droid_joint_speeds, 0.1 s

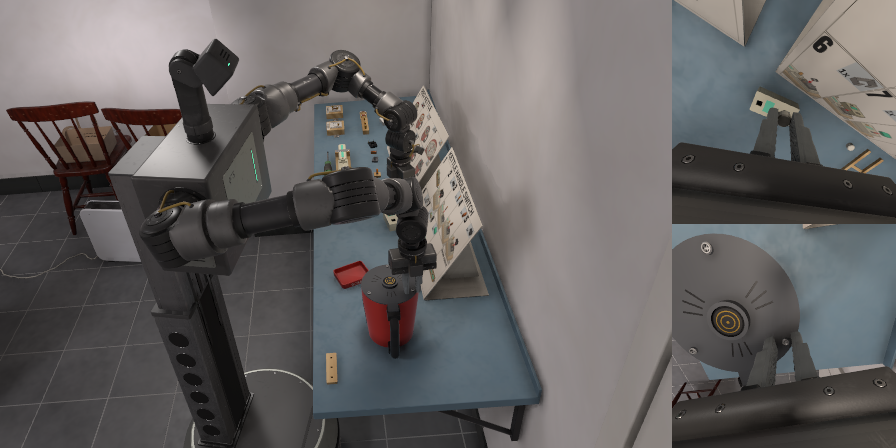R joints 106 -5 -128 84 -52 19 -109, 540 -19 194, 0 0 -100, 95 32 0, 19. L joints 95 63 -122 95 -62 0 -23, 459 503 123, 0 0 -100, 58 -82 0, 16. Torso joints 831. Base. Camera 623 -1080 1219, -19 77 -61, 98 19 -7

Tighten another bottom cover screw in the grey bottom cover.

[0.00, -0.03, 0.00, -0.05, 0.00, 0.03, -0.03, 0.83, 0.00, 0.00, 0.00, 0.00, 0.00, 0.00, 0.00, 0.92, 0.000, 0.000, 0.000, 0.00]
